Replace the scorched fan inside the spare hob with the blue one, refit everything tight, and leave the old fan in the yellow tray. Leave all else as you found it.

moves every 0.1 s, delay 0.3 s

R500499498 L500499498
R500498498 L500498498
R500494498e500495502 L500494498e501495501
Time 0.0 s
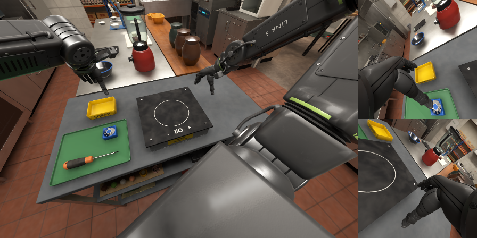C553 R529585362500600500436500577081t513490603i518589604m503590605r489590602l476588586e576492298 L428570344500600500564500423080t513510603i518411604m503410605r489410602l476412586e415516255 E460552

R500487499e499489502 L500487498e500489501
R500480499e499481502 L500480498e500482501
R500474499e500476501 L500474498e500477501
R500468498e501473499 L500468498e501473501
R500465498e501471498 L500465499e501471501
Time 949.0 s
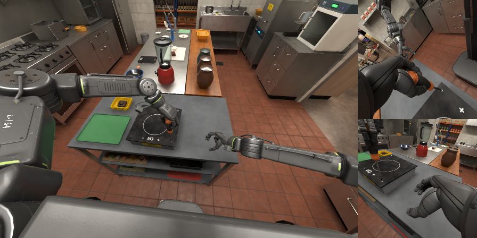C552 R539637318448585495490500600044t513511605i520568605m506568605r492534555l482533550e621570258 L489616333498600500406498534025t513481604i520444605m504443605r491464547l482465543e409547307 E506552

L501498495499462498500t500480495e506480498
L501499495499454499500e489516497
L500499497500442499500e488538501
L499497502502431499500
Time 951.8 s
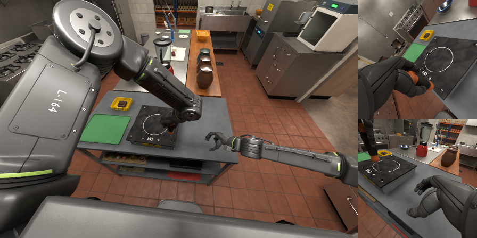C552 R539638318448585495491500600044t513511605i520568605m506568605r492534555l482533550e621570259 L490617333500600500591501459025t512481604i520444605m504442605r491464547l482465543e459522311 E506551

L497501499500532500500
L496501500500544500500e475496501
L495501499500553500500e456505505
L496500499500559500500e442512506
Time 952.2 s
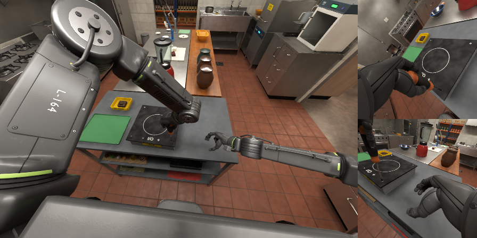C552 R539638318448585495491500600044t513511605i520568605m506568605r492534555l482533550e621570259 L490618333500600500585500447025t512481604i520444605m504442605r491464547l482465543e459521311 E506552

L497501499500561499500e436516503
L498501499500562499500e428523499
L499500498500562499500e422531494
L499500498501562499500e420537488
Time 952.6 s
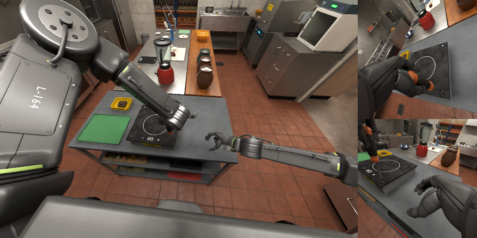C552 R539638318448585495491500600044t513511605i520568605m506568605r492534555l482533550e621570259 L489618333500600500542500409025t512481604i520444605m504442605r491464547l482465543e447521312 E506552

L498500499501562499500e425538482
L497501499501562499500e436533479
L497501500501561499500e454523481
L498500500501554499500e471510486
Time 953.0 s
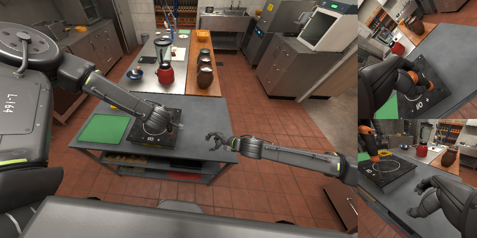C552 R539638318448585495491500600044t513511605i520568605m506568605r492534555l482533550e621570259 L490618333500600498475498403025t512481604i520444605m504442605r491464547l482465543e425529311 E506551

L499501500501547498500
L500501500500541498500e511476500
L500500502501536498500e514480503
L500500504501533499500
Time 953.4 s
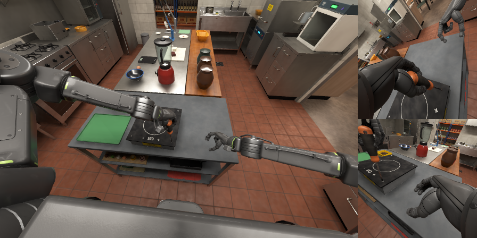C552 R539638318448585495491500600044t513511605i520568605m506568605r492534555l482533550e622570259 L489618333498600499422498438025t512481604i520444605m504443605r491464547l482465543e409536305 E506552

L500500504501532499500
L499500501500533499500
L498500499499539499500
L498500498499548499500
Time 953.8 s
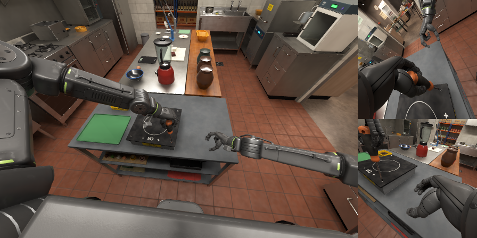C552 R539638318448585495491500600044t513511605i520568605m506568605r492534555l482533550e621570259 L489618333499600500403499474025t512481604i520444605m504443605r491464547l482465543e410531305 E506551

L500500498499552498500
L501500498498551498500e522528515
L501500498498538498500
L501500498499523499500t503480494
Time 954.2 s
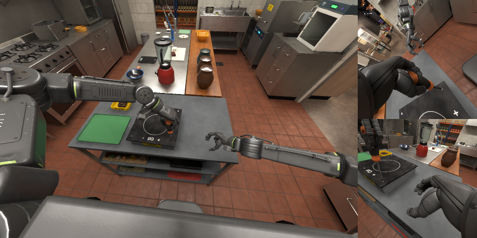C552 R539638318448585495491500600044t513511605i520568605m506568605r492534555l482533550e622570259 L489618333498600501402498518025t512481604i520444605m504443605r491464547l482465543e407544306 E506551

L500500498
hold
hold
hold
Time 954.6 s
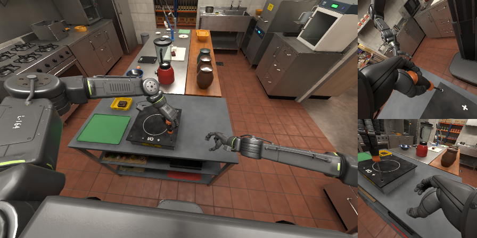C552 R539638318448585495491500600044t513511605i520568605m506568605r492534555l482533550e621570258 L489618333500600500416500555025t513481604i520444605m504443605r491464547l482465543e412551309 E506551

L500496499500498500500
L500492499500495500500
L500492499500486500500
L499494498500474500500t500480494i498510497m501509497e486490492
L499497498500457500500e480479487
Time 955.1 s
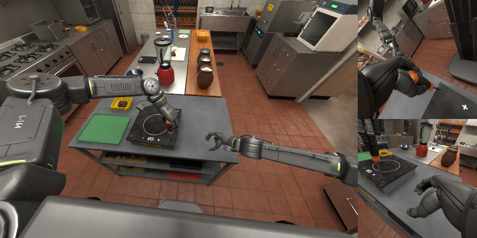C552 R539638318448585495491500600044t513511605i520568605m506568605r492534555l482533550e621570259 L490618333500600500417500556025t514481604i520444605m504443605r491464547l482465543e413551310 E506552

L499499498500444500500
L499499498500443499500
L500497498500450498500
L501497497500457498500e510458497
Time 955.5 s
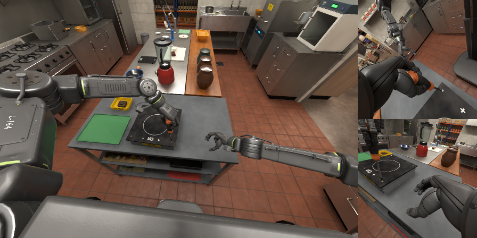C552 R539638318448585495491500600044t513511605i520568605m506568605r492534555l482533550e621570258 L489616333499600500406499534025t513481604i520444605m505442606r491464547l482465543e409548307 E506551

L502498495499459499500e501487498
L502499495499452499500e486527497
L501499498501441499500
L499497503503431498500
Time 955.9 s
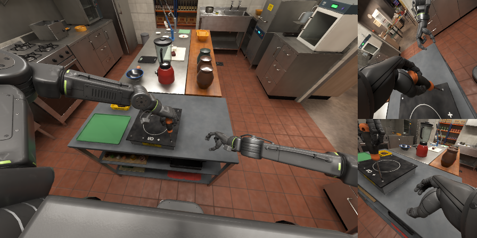C552 R539637318448585495491500600044t513511605i520568605m506568605r492534555l482533550e622570259 L489616333499600500403499476025t513481604i520444605m506442606r491464547l482465543e408534304 E506552

L499495505504426498500e523527517
L501495503503425498500e544504525
L503497501502425499500e567478530
L503498500502425501500e589451526
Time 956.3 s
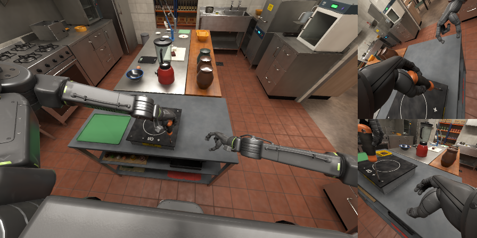C552 R539638318448585495491500600044t513511605i520568605m506568605r492534555l482533550e621570259 L489617331498600497432496427025t512481604i520444605m506442606r491464547l482465543e405543304 E506551

L501498500502425502500t503481495m499510497e600438516
L498497500502425503500e597444505
L497495500502426503500e586457496
L497496499502436502500e567473493
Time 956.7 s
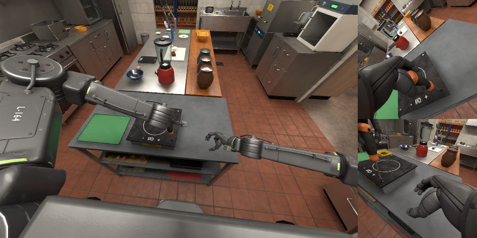C552 R539638318448585495491500600044t513511605i520568605m506568605r492534555l482533550e621570259 L490617332502600497507497400025t512481604i520444605m506442606r491464547l482465543e422540313 E506551

L499496499501449502500e548485493
L499497499501467501500e530492495
hold
L499499499500493500500
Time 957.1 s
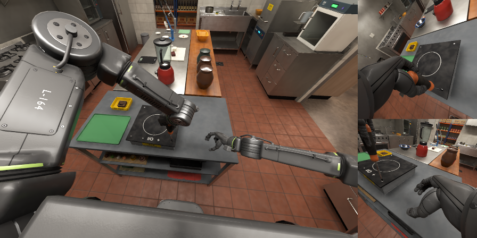C552 R539638318448585495491500600044t513511605i520568605m506568605r492534555l482533550e621570259 L490616332501600500576499435025t514481604i520444605m505443606r491464547l482465543e449525313 E506551

Lt501480494
hold
hold
L498499498
